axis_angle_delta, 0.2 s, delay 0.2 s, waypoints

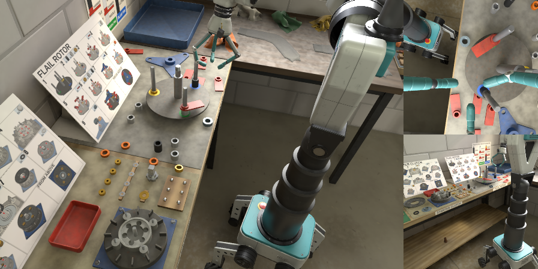R 438 -154 958, 4 19 -98, 99 -15 1, 49, tips 0 -31 168, 26 15 167, -27 16 168. Base. Camera 110 739 1624, 25 -64 -73, -91 -41 5

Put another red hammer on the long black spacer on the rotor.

position: -0.4 -3.9 -0.8; rotation: -0.01 0.31 -0.95 24.5; gripper: 4.8; thumb: 0.0 -0.1 0.0; index: 0.0 0.0 0.0; middle: 0.0 0.1 0.0
base: 0.0 0.0 0.0
